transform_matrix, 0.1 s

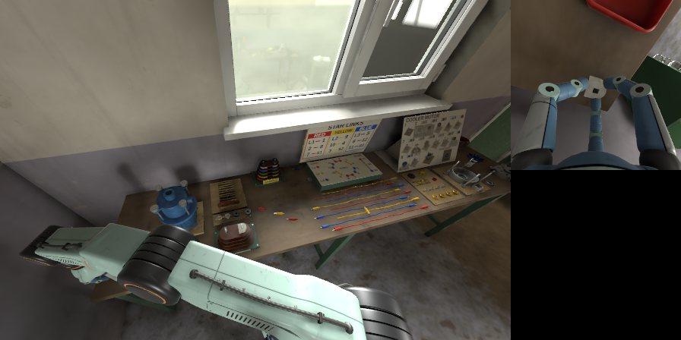R 406 550 755, 0 1 -100, -94 35 0, 26, tips 0 -21 146, 18 11 146, -19 10 145. Base. Head -26 46. Camera 51 175 1428, 63 -30 -72, -44 -90 0
matrix: -0.354 -0.935 0.005 0.406 -0.935 0.354 0.012 0.550 -0.013 -0.001 -1.000 0.755; gripper: 0.026; thumb: 0.000 -0.021 0.146; index: 0.018 0.011 0.146; middle: -0.019 0.010 0.145
base: 0.000 0.000 0.000
head: -0.451 0.800

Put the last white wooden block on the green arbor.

matrix: -0.584 -0.812 0.008 0.405 -0.812 0.584 0.010 0.528 -0.013 -0.001 -1.000 0.773; gripper: 0.011; thumb: 0.000 -0.006 0.140; index: 0.000 0.000 0.136; middle: -0.001 0.001 0.136
